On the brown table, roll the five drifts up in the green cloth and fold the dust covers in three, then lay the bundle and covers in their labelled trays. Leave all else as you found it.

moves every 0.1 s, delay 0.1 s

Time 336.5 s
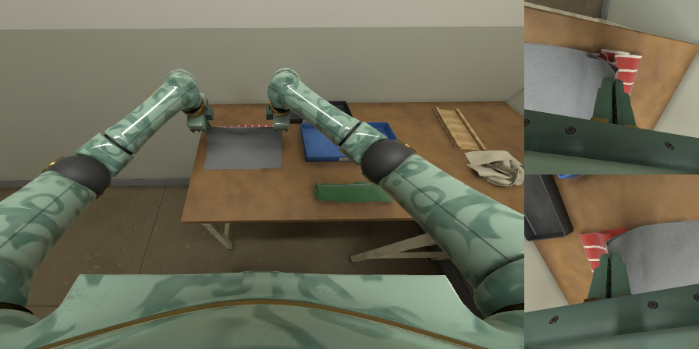C558 R518614377500593537500537407002e566571303 L453615377500593538500462593002e413573296 E500558

R500500490504500500500 L500500490503500500500
R500501487504500500500 L500500486503500500500
R500501486503500500500 L500501486503500500500
R500502487503500500500 L500502487503500500500
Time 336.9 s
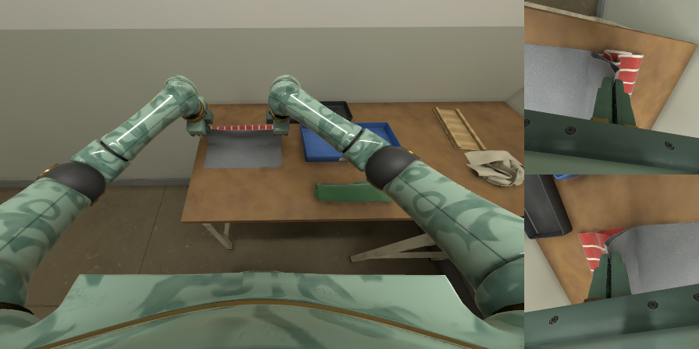C558 R518615374500591542500542409002e569574301 L453615373500591542500458591002e410575293 E500558

R500503488503500500500 L501502487503500500500
R501503487503500500500 L500503487504500500500
R500503487503500500500 L500503488504500500500
R500504487504500500500 L500504488503500500500
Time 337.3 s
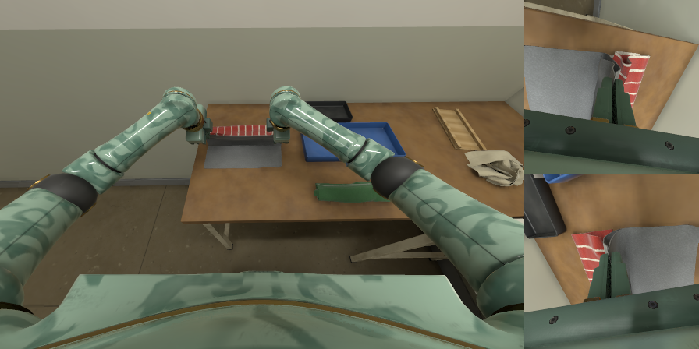C558 R518616368500589547500547411002e573578298 L453617368500588547500453588002e406578288 E500558

R500504488504500500500 L500504487503500500500
R500505488504500500500 L500504488505500500500
R500505489505500500500 L501506489505500500500
R500506489505499500500 L500507489505500500500
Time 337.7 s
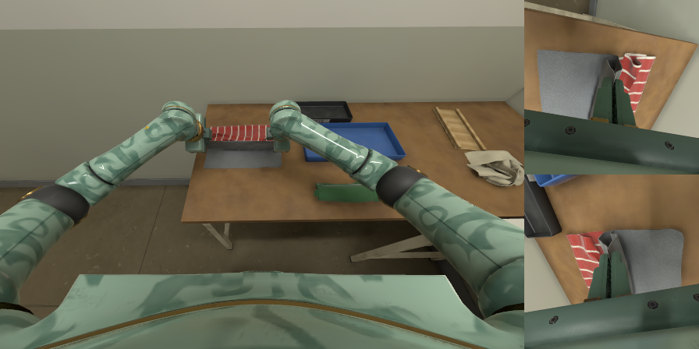C558 R518618363500585552500552415002e577582295 L453619363500585552500448585002e402581283 E500558

R500507490504500500500 L500507489505500500500
R500507490504500500500 L500507490505500500500
R500507490505500500500 L500507490505500500500
R500507490505500500500 L500507490505500501500
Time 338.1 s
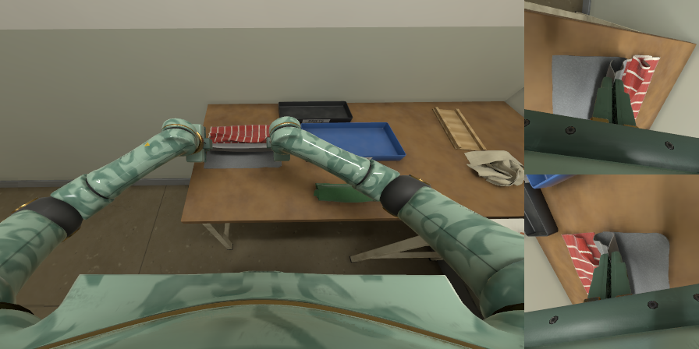C558 R518621358500582558500558418002e580585291 L453622358500581559499441581002e399583278 E500558

R500507490505500500500 L500507490505500501500
R500508490505500500500 L500508491505500500500
R500509491506500500500 L500508492505500500500
R500507493505500500500 L500507492505500500500
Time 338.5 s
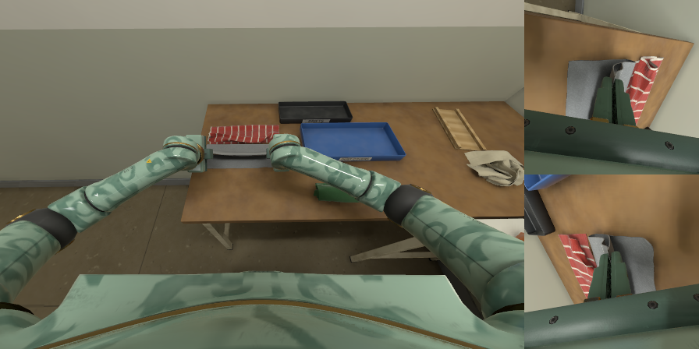C558 R518625354500577564500564423002e582589288 L453626354499576564500436576002e397586273 E500558

R500505493504499500500 L501506493504501500500
R500504495 L501504495
R500503497501500500500 L500502497501500500500
hold
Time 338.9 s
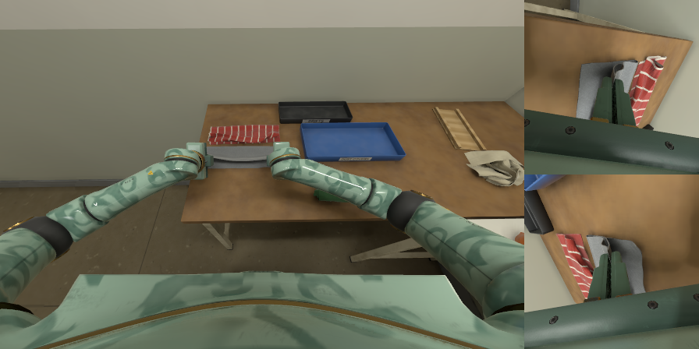C558 R518628352500574568501568426002e583591285 L453628352500573568500432573002e396587270 E500558

R500500499501500500500
hold
hold
L500500499501500500500
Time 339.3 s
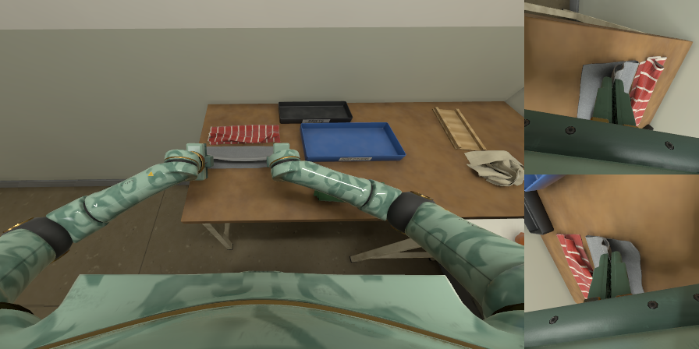C558 R518628352500573568501568427002e584591284 L453628352500573568500432573002e396587269 E500558

R500501499 L500501499
R500502498501500500500 L500503498502500500500
R500503498502500500500 L500504497
R500504497503500500500 L500504496502500500500
